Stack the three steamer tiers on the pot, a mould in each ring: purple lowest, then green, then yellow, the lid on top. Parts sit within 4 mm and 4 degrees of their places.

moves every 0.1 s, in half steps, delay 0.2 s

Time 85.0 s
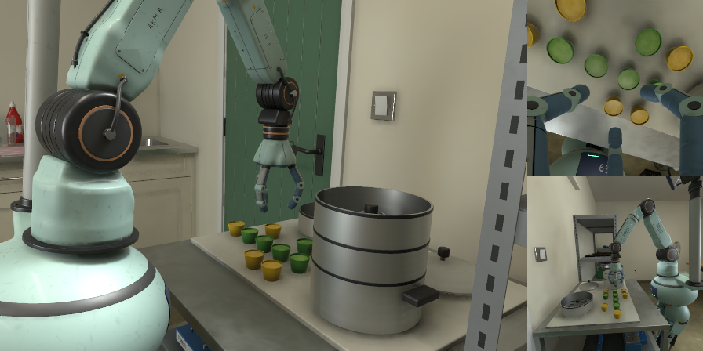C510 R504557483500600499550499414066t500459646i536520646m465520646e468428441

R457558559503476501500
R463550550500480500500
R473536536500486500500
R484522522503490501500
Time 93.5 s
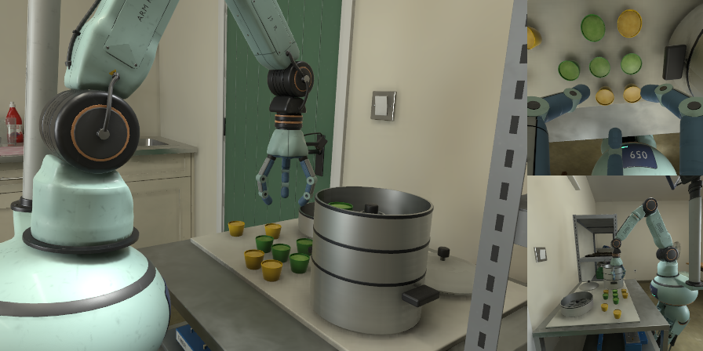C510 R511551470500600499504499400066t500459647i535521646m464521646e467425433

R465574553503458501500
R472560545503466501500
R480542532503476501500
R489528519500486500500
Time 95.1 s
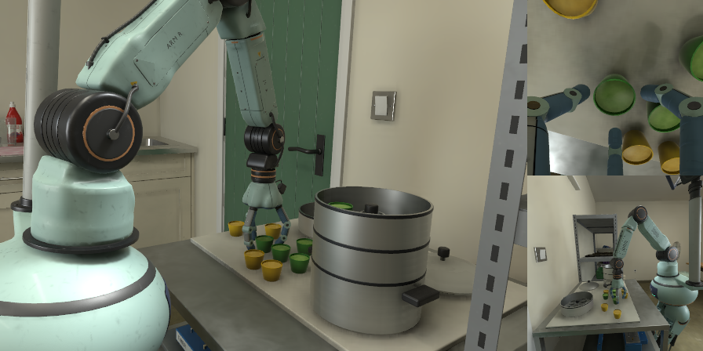C510 R500580486500600499545499411066t500459647i535521646m464521646e476440453

Rt500506500i498498501
hold
Rt500506500
Ri497498501
Ri497498501
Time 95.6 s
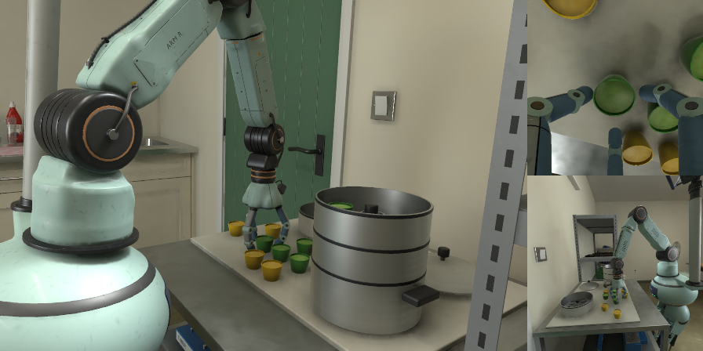C510 R500580486500600499545499411061t500465647i534519647m464521646e476440453

Ri496498500
Ri496498500
Ri495497500
hold
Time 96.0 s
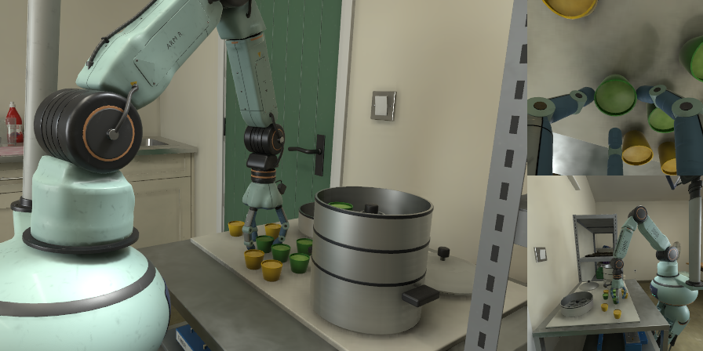C510 R500580486500600499545499411058t500466647i530517648m464521646e476440453

Ri496497499
Rt500501500i495497499
hold
R500498500t500503499i496497499
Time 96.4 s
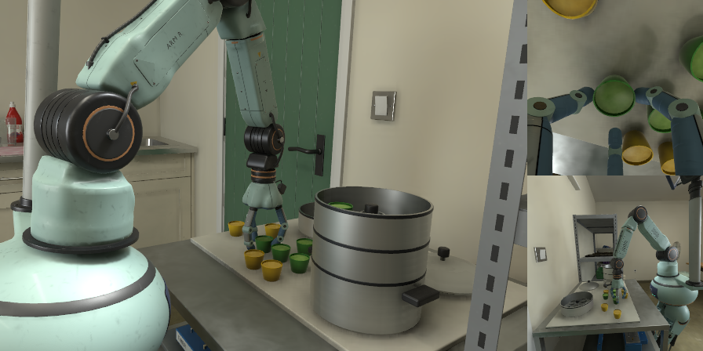C510 R500580486500600499545499411056t500465647i527516648m464521646e476440453

R501490497t500504499
R505476492t500505498
R510454482500502500500
R513436468500506500500
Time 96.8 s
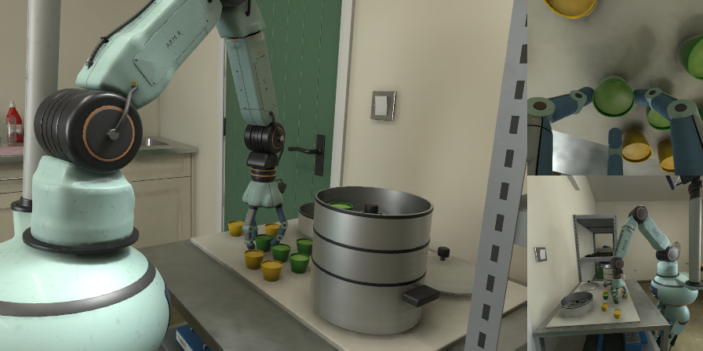C510 R501577485500600499545499411054t500466647i525516648m464521646e475439452

R519424452500508500500
R526420440500508500500
R529418434500510500500
R532420432500510500500
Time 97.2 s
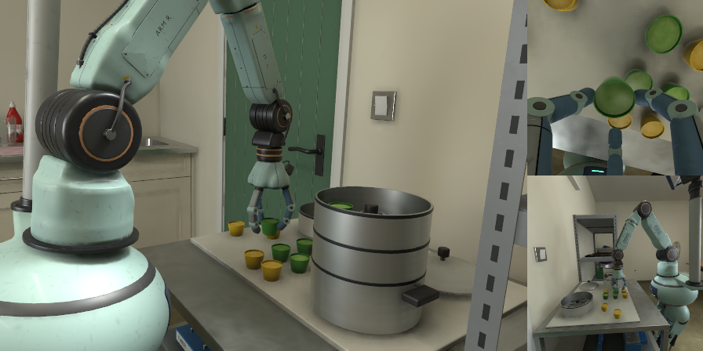C510 R505561475500600500540500408054t500467646i525517648m464521646e470428438

R533420429498512501500
R533420429498512501500
R533422429497510499500
R533422429497510499500
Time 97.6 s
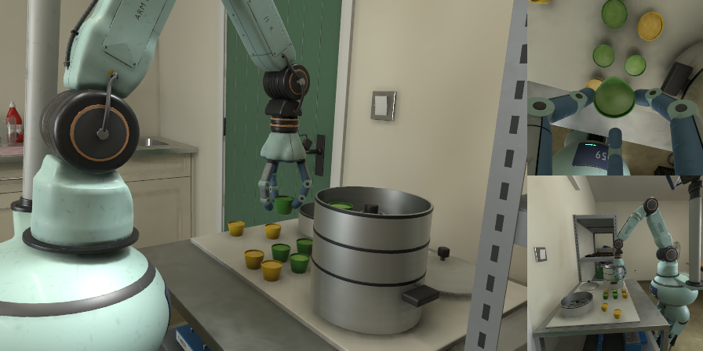C510 R512543460500600501532501405054t500467646i525517648m464521646e461420424

R532424427498512501500
R533432426500512500500
R536448420497512499500
R537470417497512499500
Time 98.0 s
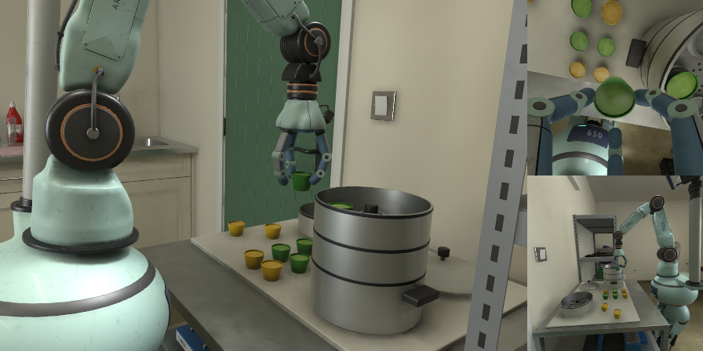C510 R519527443500600501524501403054t500467646i525517648m464521646e453416414

R541496412497514499500
R540520410498514501500
R537534417500512500500
R531538430499510498500
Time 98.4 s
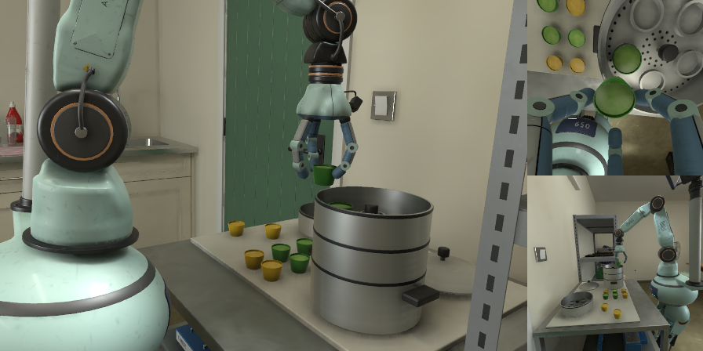C510 R527525425500600500515501401054t500467646i525517648m464521646e455417412

R523530454497508499500
R513520472
R506510487499502498500
hold
